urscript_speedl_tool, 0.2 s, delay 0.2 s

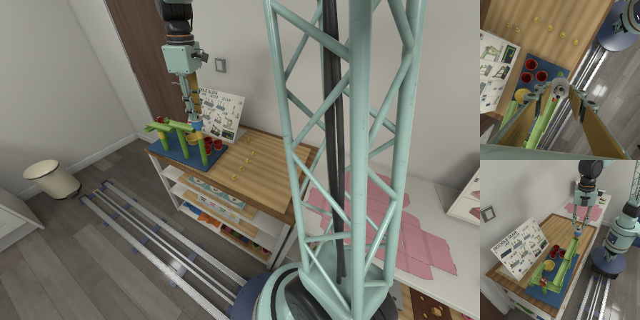R -194 320 650, 0 100 0, -19 0 -98, 44. Base. Head -20 43. Camera 666, 0 68 73, 100 0 0

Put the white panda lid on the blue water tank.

speedl(in_tool([0.001, 0.001, -0.038, 0.00, 0.00, 0.00]), a=5)
rq_move(192)
set_base([0.000, 0.000, 0.00])
set_head([0.00, 0.00])
